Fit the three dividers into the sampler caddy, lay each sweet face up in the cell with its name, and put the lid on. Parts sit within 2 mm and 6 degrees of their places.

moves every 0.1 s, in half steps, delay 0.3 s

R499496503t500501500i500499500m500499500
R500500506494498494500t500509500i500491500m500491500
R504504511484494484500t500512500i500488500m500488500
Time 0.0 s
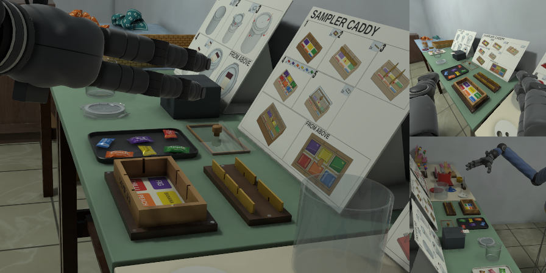C519 R479536408539527588591502459152t500408677i515590678m485590678e351566325

R509510520472488469500t500511499i500489499m500489499
R516516528462480458500t500508499i500490499m500490499
R520518533456474452500t500506500i500489500m500489500
R521520535450470450500t500506500i500488500m500488500
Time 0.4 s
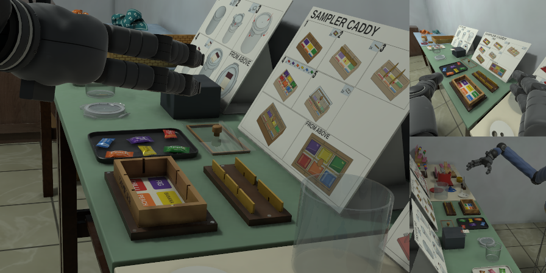C519 R480537409538531587592491463138t500419677i515579679m485579679e352564323

R519520536452470449500t500506500i500488500m500488500
R516516533459470455500t500507500i500488500m500488500e528422477
R514514527464472464500t500508500i500488500m500488500e531436485
R512512523467474467500t500509500i500488500m500488500e540464499
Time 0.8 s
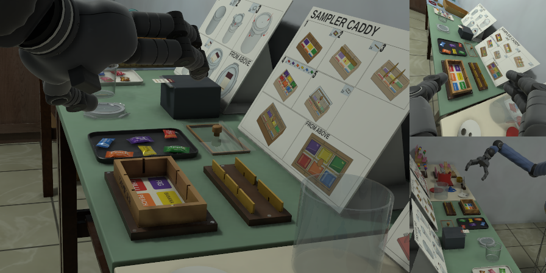C519 R485542416535546582586450491115t500427677i515566678m485565678e359549318

R514516527468472469500t500509500i500488500m500488500
R516516526465470468500t500509500i500488500m500488500
R516514528465466468500t500510500i500488500m500488500
R515514531465464468500t500510500i500488500m500488500
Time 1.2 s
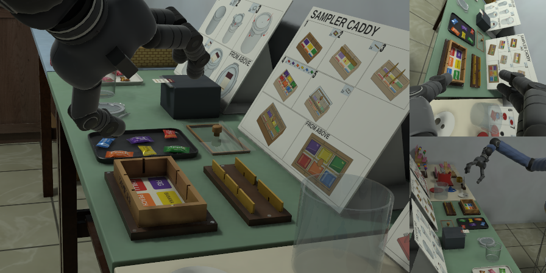C519 R488546421532558575568431524091t500437677i515551678m485551678e367538316

R518516532463458466500t500511500i500488500m500488500
R518520534458452466500t500512500i500488500m500488500
R520518533461452467500t500512500i500488500m500488500
R518516532465454472500t500512500i500488500m500488500e566474524
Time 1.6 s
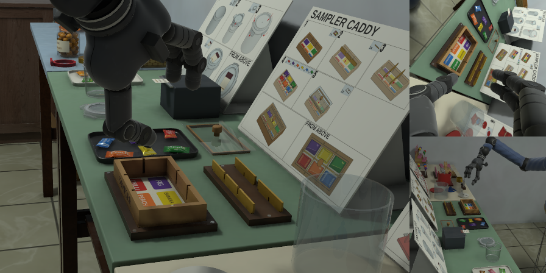C519 R492551427529568567539427557064t500449677i515536678m485536678e380537320

R514516529466456476500t500512500i500495500m500495500e553452513
R514514527469456477500t500513500i500495500m500495500e551442512
R514514527471456478500t500513500e546438511
R516516526472456480500t500502499i500497499m500497499e548440515
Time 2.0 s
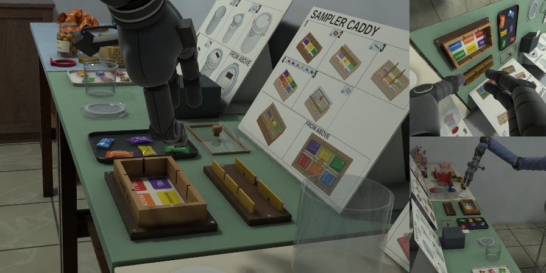C519 R496556433524579557499442582035t500464677i515522678m485522678e397535326

R516516528473454482500t500507497i500492498m500492498e546442518
R515516531473450482500t500503499i500498499m500498499e554440526
R515516531471448485500t500509498i500495499m500495499e555438529
R517516530471448485500t500512497i500493498m500493498e557440535
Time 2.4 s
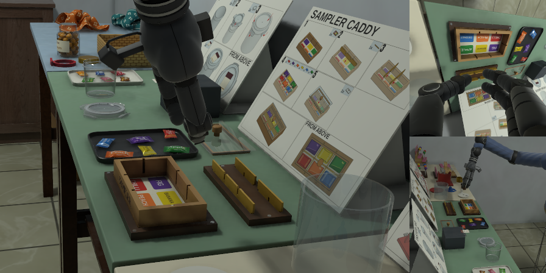C519 R500560438519587546462463585020t500475676i515518678m485518678e408522330

R518518532471442485500t500497501i500503501m500503501e561434542
R519520536470438487500t500495503e562426548
R522522539469430490500e572424560
R525524542467420490500t500499501i500503501m500503501e576418577
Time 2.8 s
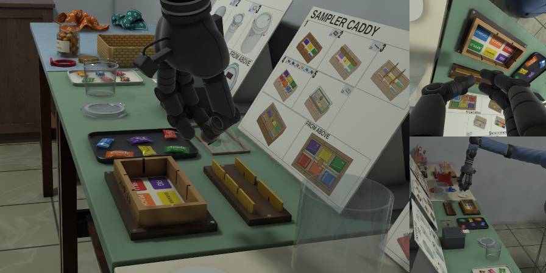C519 R504565444514593534428486568002t500486673i515512676m485512676e420509336

R525526546466416495500e581418592
R524528545468418499500e577424598
R524530545473426501500e567420599
R523536543480442503500e555428595
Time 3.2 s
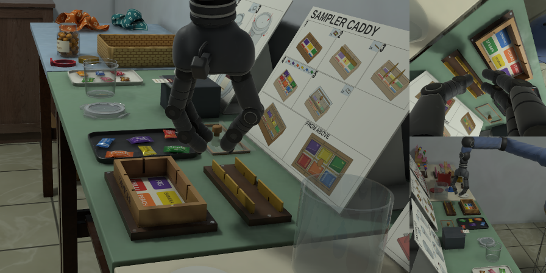C519 R509571452507598518402503521015t500480677i515518678m485518678e435492350

R522532539488462502500e541442581
R516528528494482500500e526460556
R510520518e513476531
Re505490513
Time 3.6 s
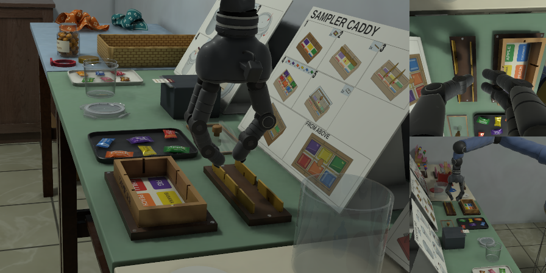C519 R514577459500600503403501475016t500480676i515518678m485518678e450475371

hold
hold
hold
hold
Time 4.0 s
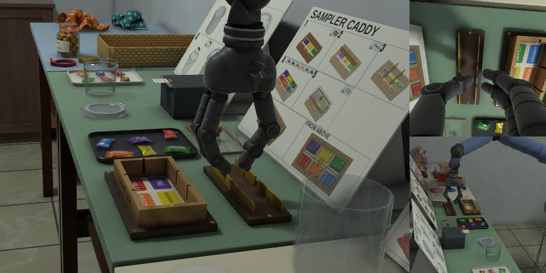C519 R516582463500600500405500467016t500480676i515518678m485518678e454468380

hold
R495496504
R495494504
hold
R499496503
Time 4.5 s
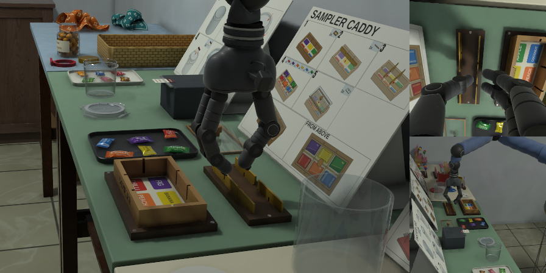C519 R516582464500600500405500467016t500480676i515518678m485518678e454468379

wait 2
R499506503e504502505
R499516504e505500509
R501526504e507496514
R501532502e507500513
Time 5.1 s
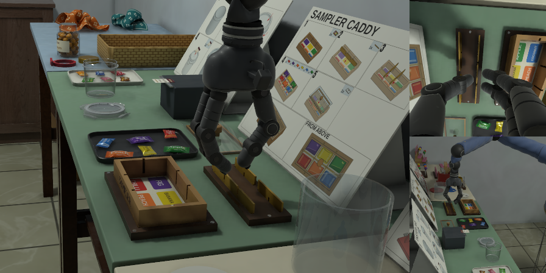C519 R516582464500600500405500467016t500480676i515518678m485518678e453468379

R501526502
R499520503
R498510501
hold
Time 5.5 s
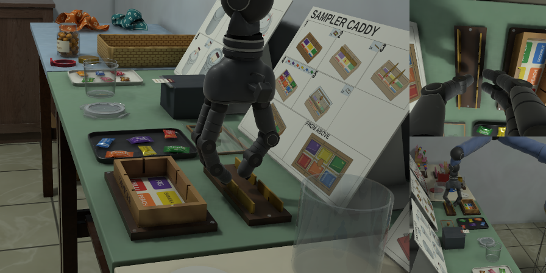C519 R517586464500600500405500467016t500480676i515518678m485518678e455466382

R496498501
hold
Rt500501500i500498500m500498500
Rt500505500i500495500m500495500
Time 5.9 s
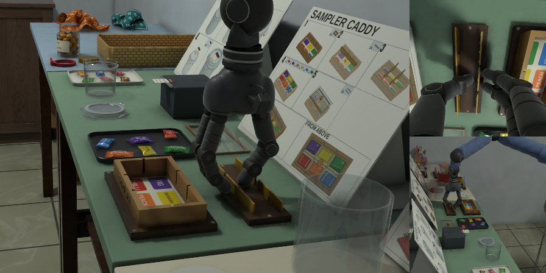C519 R517591464500600500405500467015t500480676i515518678m485518678e455468382

hold
Rt500505500i500495500m500495500
Rt500505500i500500499m500500499
Rt500505500
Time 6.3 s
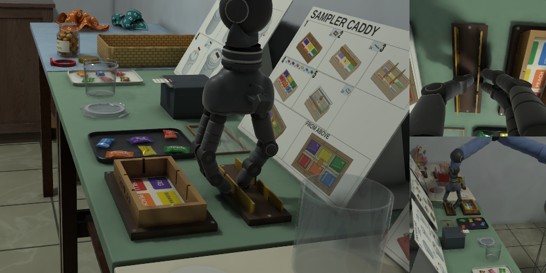C519 R517591464500600500405500467012t500481676i515516678m485516678e455468382

Rt500505500i500501500m500501500
Rt500501500i500500501
Rt500508496i500493498m500493498
Rt500516492i500486495m500485495
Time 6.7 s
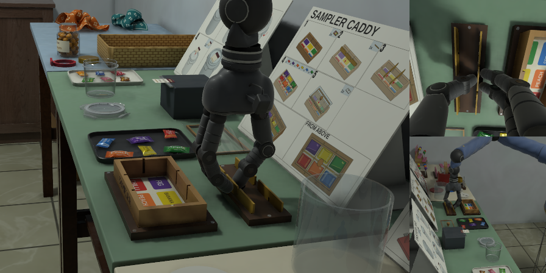C519 R517591464500600500405500467004t500488676i515514678m485514678e455468382

Rt500519490i500483493m500483493
R499494503
R499492503t500518490
R499488503
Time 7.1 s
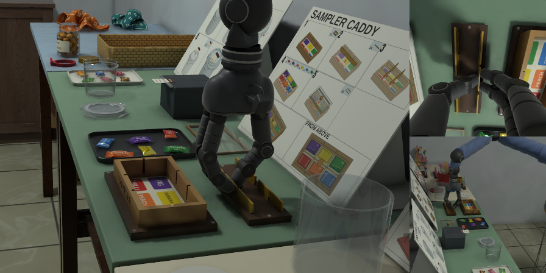C519 R517591464500600500405500467000t500492675i515512677m485512677e455468382

R499486503
R498484501
R498482501
R489476498
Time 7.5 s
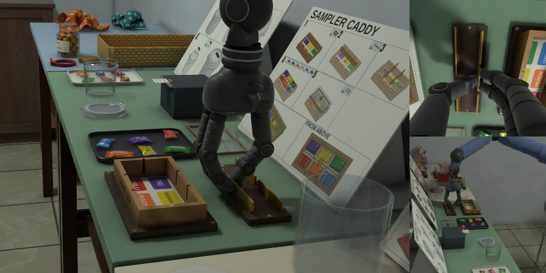C519 R517590464500600500405500467000t500492675i515512677m485512677e455468382

R475472494499500503500
R453470487e481466483
R434472481499500504500e473452478
R419474475498500507500e470464468
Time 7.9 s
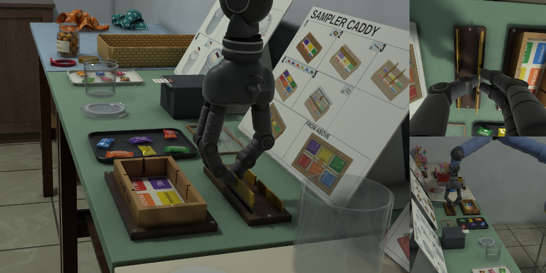C519 R517587464500600500405500467000t500492675i515512677m485512677e454466381

R416480472498500507500e470484462
R424484476498500507500
R436490480498500507500
R453498487
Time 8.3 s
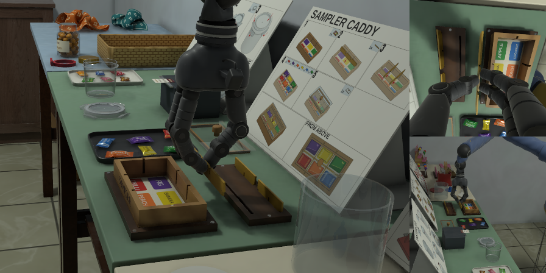C519 R503581460497600499405497468000t500492675i515512677m485512677e448458375

R468508492
R482508498499500503500
R492504501
hold
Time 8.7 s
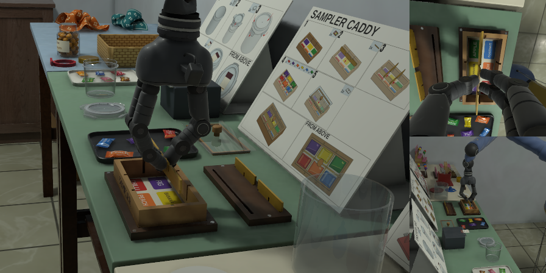C519 R490579455494600498406494467000t500492675i515512677m485512677e443457368

hold
hold
R501500502499500503500
R501504504498500507500
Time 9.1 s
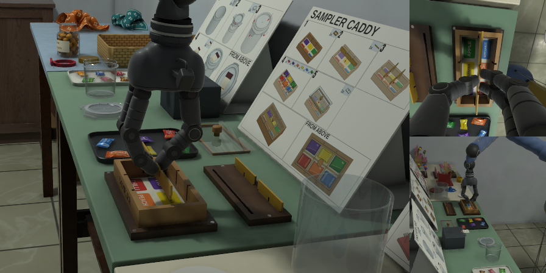C519 R487581454493600498406493467000t500492675i515512677m485512677e443457367

R501508504496500508500
R499510503
R499508503
R498506501
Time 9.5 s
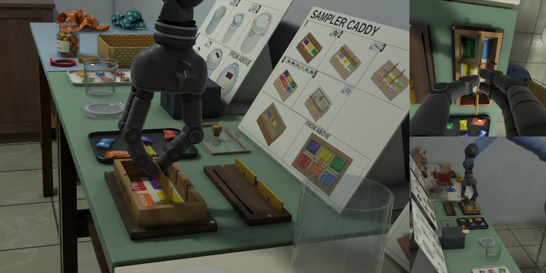C519 R488582454490599497406489468000t500492675i515512677m485512677e444458369

R499504503
hold
R501498504
hold
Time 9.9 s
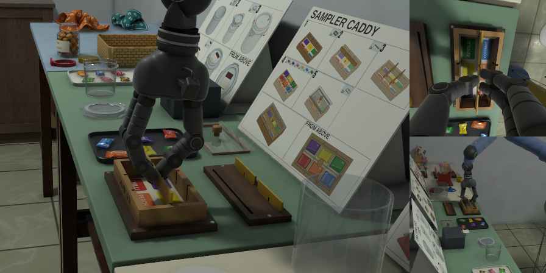C519 R488584454489599496406488468000t500492675i515512677m485512677e445459370

R501498502
R498500501
R496500501
R494498502
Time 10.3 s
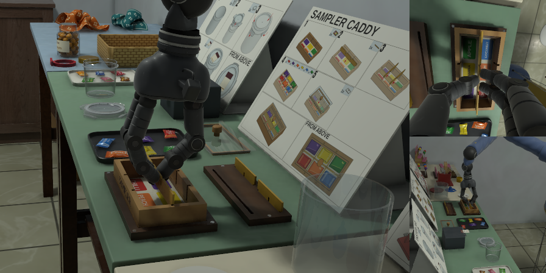C519 R488584455489599496406488468000t500492675i515512677m485512677e446459371

hold
R498498501
R501498502
hold
